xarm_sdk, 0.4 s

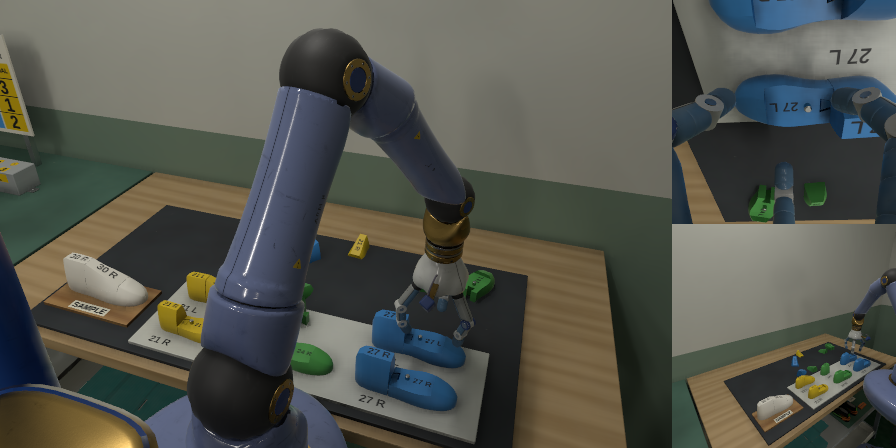R 441 -154 97, 2 -1 -100, 54 84 0, 84, tips 0 -50 146, 43 25 147, -44 25 147. Base. Camera -283 -235 731, 80 29 -52, 34 -94 0
arm.set_servo_cartesian([441.4, -154.2, 96.9, 179.8, 1.1, 147.3])
arm.set_gripper_position(505)
arm.move_thumb(0.0, -50.4, 146.2)
arm.move_index(43.4, 24.7, 146.6)
arm.move_middle(-43.6, 25.1, 146.7)
base.move(0.0, 0.0, 0.0)

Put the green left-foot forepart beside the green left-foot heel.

arm.set_servo_cartesian([529.3, -169.6, 114.9, 180.0, 0.1, 152.4])
arm.set_gripper_position(439)
arm.move_thumb(0.0, -47.5, 146.2)
arm.move_index(40.6, 23.0, 146.6)
arm.move_middle(-41.3, 23.4, 146.7)
base.move(0.0, -0.1, 0.0)
